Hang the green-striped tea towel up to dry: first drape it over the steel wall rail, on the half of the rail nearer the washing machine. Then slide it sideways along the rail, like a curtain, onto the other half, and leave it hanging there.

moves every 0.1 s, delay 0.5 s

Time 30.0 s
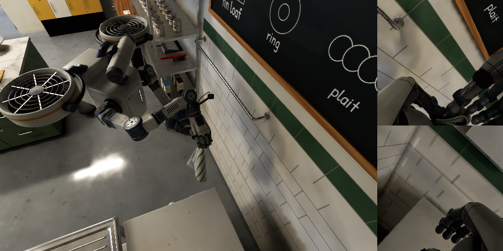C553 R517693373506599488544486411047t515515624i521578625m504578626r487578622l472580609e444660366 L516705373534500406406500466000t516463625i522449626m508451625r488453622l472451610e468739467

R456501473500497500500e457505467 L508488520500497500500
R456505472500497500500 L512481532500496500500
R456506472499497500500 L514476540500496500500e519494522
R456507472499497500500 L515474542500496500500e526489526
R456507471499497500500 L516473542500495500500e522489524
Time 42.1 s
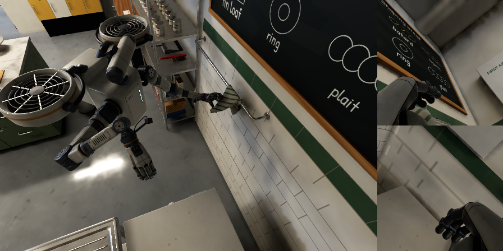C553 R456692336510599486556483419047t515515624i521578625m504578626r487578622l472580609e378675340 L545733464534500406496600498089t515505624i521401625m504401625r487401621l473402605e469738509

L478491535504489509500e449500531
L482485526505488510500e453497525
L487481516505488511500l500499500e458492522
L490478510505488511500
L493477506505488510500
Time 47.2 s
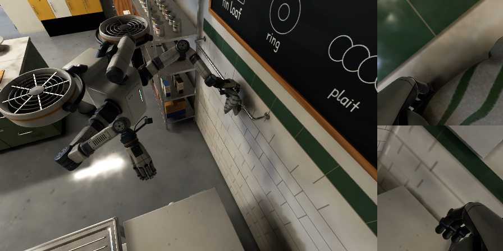C553 R456692336510599486556483419047t515515624i521578625m504578626r487578622l472580609e378675340 L572722480533594512412535468050t515485624i521421625m505420625r488420621l473422609e492662516

Lt500496500i500505500m500505500r500505500l500505500
Lt500496500i500505500m500505500r500505500l500505500
Lt500496500i500505500m500505500r500505500l500505500
Lt500496500i500505500m500505500r500505500l500505500
Lt500496500i500505500m500505500r500505500l500505500
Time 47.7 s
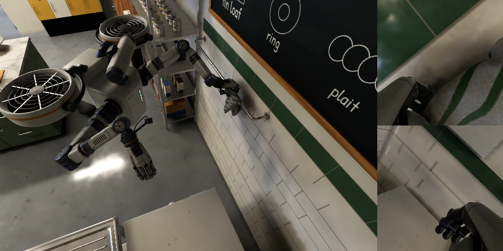C553 R456692336510599486556483419047t515515624i521578625m504578626r487578622l472580609e378675340 L572722480533594512412535468038t515480624i521428625m504427625r488428621l473430609e492662516

Lt500496500i500505500m500505500r500505500l500505500
Lt500496500i500505500m500505500r500505500l500505500
Lt500495500i500505500m500505500r500505500l500505500
Lt500495500i500505500m500505500r500505500l500505500
Lt500495500i500506500m500505500r500505500l500505500
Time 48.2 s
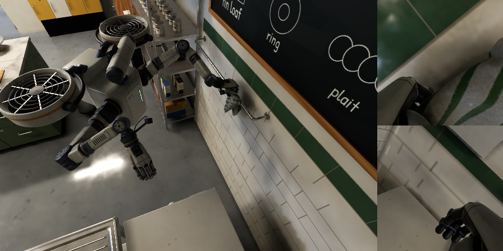C553 R456692336510599486556483419047t515515624i521578625m504578626r487578622l472580609e378675340 L572722480533594511412535468025t515475624i521436625m504435625r488436621l472437609e492662516

Lt500495500i500506500m500505500r500505500l500505500
Lt500495500i500506500m500505500r500505500l500505500
Lt500495500i500506499m500505500r500505500
Lt500495500i500505498m500505500r500505500
Lt500493500m500506500r500504500
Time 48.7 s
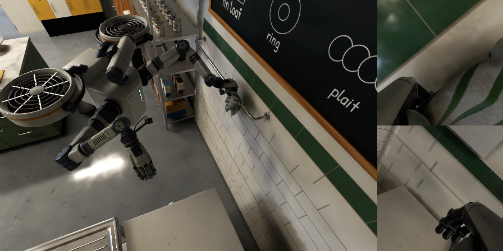C553 R456692336510599486556483419047t515515624i521578625m504578626r487578622l472580609e378675340 L572722480533594512412535468011t515469624i521443626m504443625r488443622l472445609e492662516

Lt501489497i500507498m500503498
Lt502475490i498514494m501507496
Lt504463482i497522490m501511493
Lt505461480i498523489
hold
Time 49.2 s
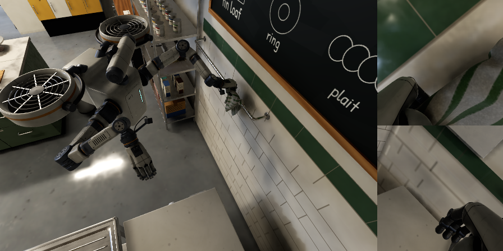C553 R456692336510599486556483419047t515515624i521578625m504578626r487578622l472580609e378675340 L572722480533594511412535468001t515465625i521449626m504449626r487451622l472451609e492662516

hold
L498501506
L494501515
L490500526m503510495
L486500536
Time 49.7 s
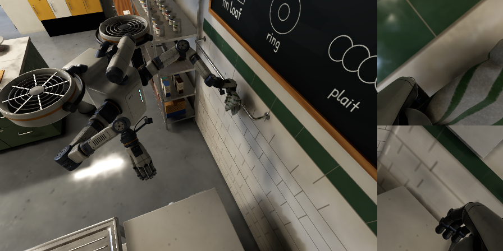C553 R456692336510599486556483419047t515515624i521578625m504578626r487578622l472580609e378675340 L572722480533594511412535468000t515464625i520450626m502451625r487453622l472451609e492662516

L484501541
L483501543
L484501543
L484501542
L484501541
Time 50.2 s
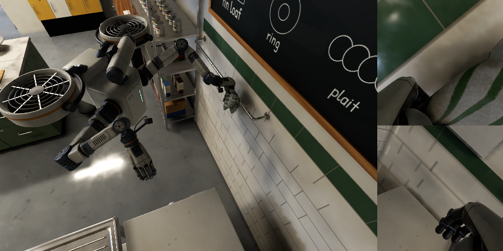C553 R456692336510599486556483419047t515515624i521578625m504578626r487578622l472580609e378675340 L570722487533594512412535468000t515464625i521450626m502452625r487453622l472451609e489663523

L483501543
L484501543
L483501544500499501500
L483501544
L483501545
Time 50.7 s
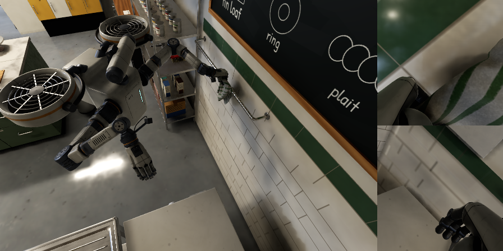C553 R456692336510599486556483419047t515515624i521578625m504578626r487578622l472580609e378675340 L562722510533594511412535468000t515463625i521450626m502452626r487453622l472451609e473675543

L483501544
L484502543
L484501543l501501499
L483501544
L483501544
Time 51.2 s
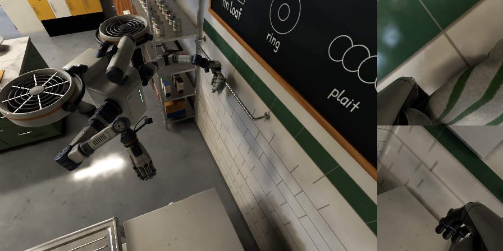C553 R456692336510599486556483419047t515515624i521578625m504578626r487578622l472580609e378675340 L553722533532594511412534468000t515463625i521450625m502452625r487453622l472451609e456704550

L483501543
L483501543
L483501544
L484502540
L487501533
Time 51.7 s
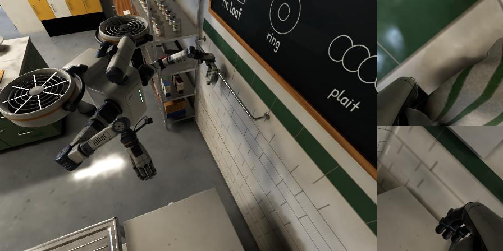C553 R456692336510599486556483419047t515515624i521578625m504578626r487578622l472580609e378675340 L544722557532594511412534468000t515463625i521450625m502452625r487453622l473452609e445714549

L490500526501500501500
L493500519501501501500
L496500512
hold
L500500501
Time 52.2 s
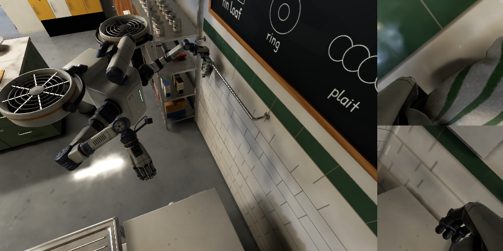C553 R456692336510599486556483419047t515515624i521578625m504578626r487578622l472580609e378675340 L536722580532594511412534468000t515463625i521450625m502452625r487453622l473452608e441715549

hold
hold
hold
hold
hold
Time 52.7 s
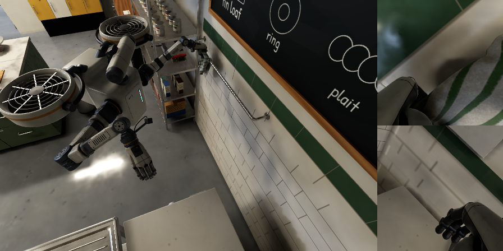C553 R456692336510599486556483419047t515515624i521578625m504578626r487578622l472580609e378675340 L533722589531594511411533469000t515463625i521450625m502452625r487453622l473452608e442713549

hold
hold
hold
hold
Lt503473488i499511495m502502497r499491502l497492503
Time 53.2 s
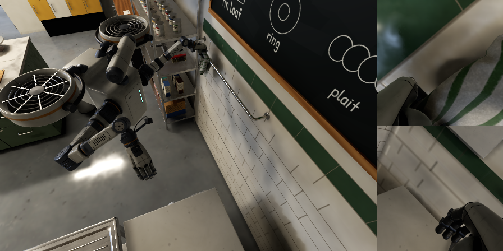C553 R456692336510599486556483419047t515515624i521578625m504578626r487578622l472580609e378675340 L533722589531594511411533469000t515463625i521450625m502452625r487453622l473452608e442713549

Lt500505500i500483503m500480503r496473504l495473504
Lt500534500i501459501m500458501r498457501l497460500
Lt500543500i499457499m500458500r499461498l500463496
Li498470498m502472498r502476497l504477495
Lt500516498i498487497m502487498r503489497l502488496
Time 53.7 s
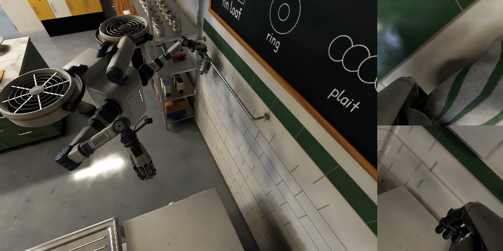C553 R456692336510599486556483419047t515515624i521578625m504578626r487578622l472580609e378675340 L533722589531594511411533469000t515463625i521450625m502452625r487453622l473452608e442713549

Lt500504499r502496499l502495498
Li500499499
hold
hold
hold
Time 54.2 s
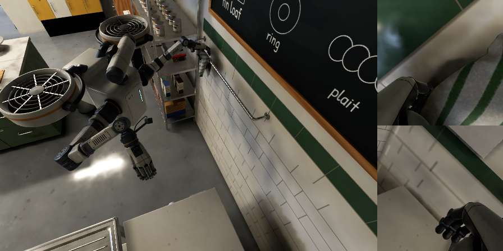C553 R456692336510599486556483419047t515515624i521578625m504578626r487578622l472580609e378675340 L533722589531594511411533469076t515499625i522408626m503409626r485407623l470408608e442713549

hold
hold
hold
hold
hold
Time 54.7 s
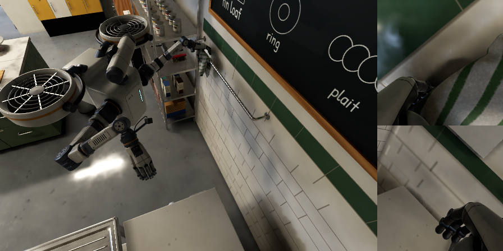C553 R456692336510599486556483419047t515515624i521578625m504578626r487578622l472580609e378675340 L533722589531594512411533469084t515503624i521404625m504404626r487403622l472403606e442713549

hold
hold
L496492499501500499500
L491482497501500497500
L486472495502500494500
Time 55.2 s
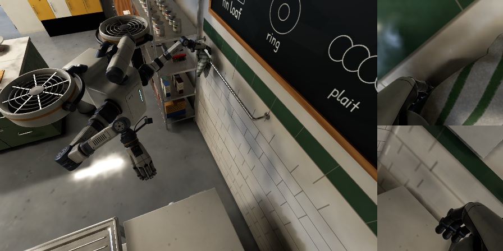C553 R456692336510599486556483419047t515515624i521578625m504578626r487578622l472580609e378675340 L533722589531594512411533469084t515503624i521404625m504404626r487403622l472403606e442713549

L482464493503499492500
L478461492503499492500
L476463491502500493500
L474464490502500493500
L471464489503500492500
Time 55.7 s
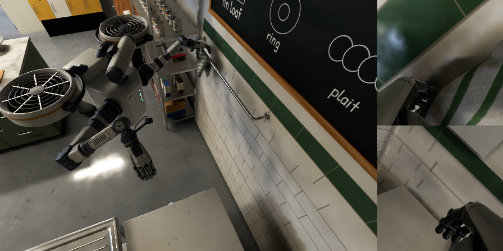C553 R456692336510599486556483419047t515515624i521578625m504578626r487578622l472580609e378675340 L531718588533593512412535469084t515503624i521404625m504404626r487403622l472403606e441714549

L470466489503500492500
L470469489503500492500e491502499
L474473490502500493500
L478477491502500495500
L483483493501500496500
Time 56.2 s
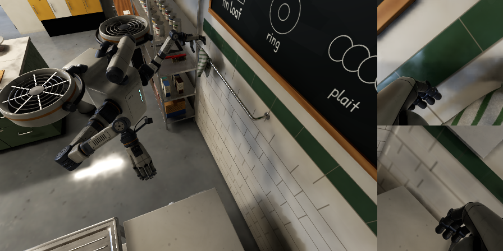C553 R456692336510599486556483419047t515515624i521578625m504578626r487578622l472580609e378675340 L519697584547587517419550471084t515503624i521404625m504404626r487403622l472403606e436716548

L489489495501500498500
L494493498
L498497499500501500500
hold
hold
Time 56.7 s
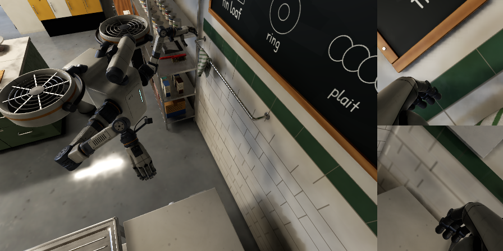C553 R456692336510599486556483419047t515515624i521578625m504578626r487578622l472580609e378675340 L505680579559578522427562473084t515503624i521404625m504404626r487403622l472403606e433718547

hold
hold
hold
hold
hold
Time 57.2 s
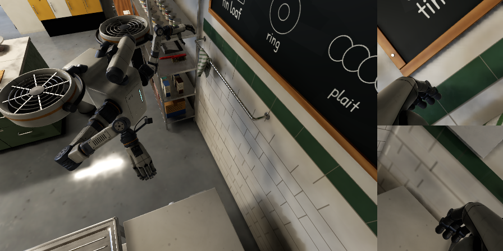C553 R456692336510599486556483419047t515515624i521578625m504578626r487578622l472580609e378675340 L502677577560577522428564474084t515503624i521404625m504404626r487403622l472403606e433717548

hold
hold
hold
hold
hold
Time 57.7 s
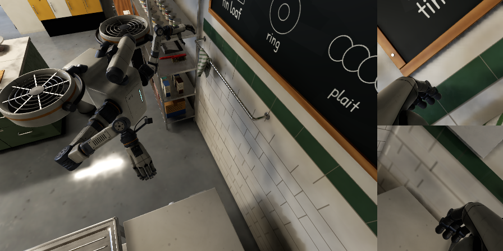C553 R456692336510599486556483419047t515515624i521578625m504578626r487578622l472580609e378675340 L502677578560577522428564474084t515503624i521404625m504404626r487403622l472403606e433717548

hold
hold
hold
hold
hold
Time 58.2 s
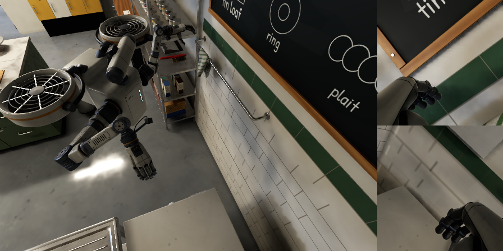C553 R456692336510599486556483419047t515515624i521578625m504578626r487578622l472580609e378675340 L502677578560577522428564474084t515503624i521404625m504404626r487403622l472403606e433717548

done
